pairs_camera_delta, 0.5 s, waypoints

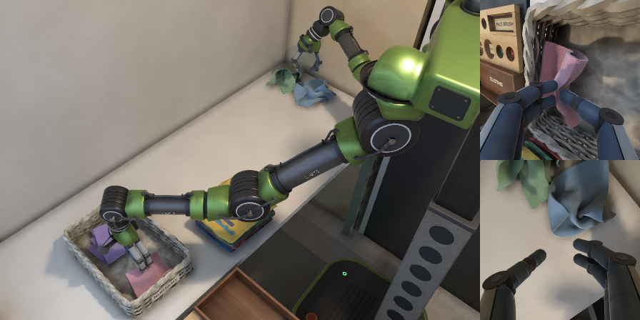R 268 -370 1840, -1 70 71, 100 -2 3, 37, tips 0 -28 146, 12 26 147, -12 26 147. L -278 300 1297, 38 85 36, -62 -6 78, 1, tips 0 8 142, 12 -11 146, -12 -10 145. Base. Camera 2050, 1 -70 -72

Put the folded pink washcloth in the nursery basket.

R: grip=-1 thumb thumb_x=+0 thumb_y=+0 thumb_z=+0 index index_x=+0 index_y=-1 index_z=+0 middle middle_x=+0 middle_y=+0 middle_z=+0 | L: position x=-23 y=+0 z=+30 rotation rx=+0.9 ry=-0.7 rz=+0.7 grip=-1 thumb thumb_x=+0 thumb_y=-22 thumb_z=-13 index index_x=+0 index_y=+21 index_z=-10 middle middle_x=+0 middle_y=+20 middle_z=-10 | base forward=+0 left=+0 turn_left=+0.0
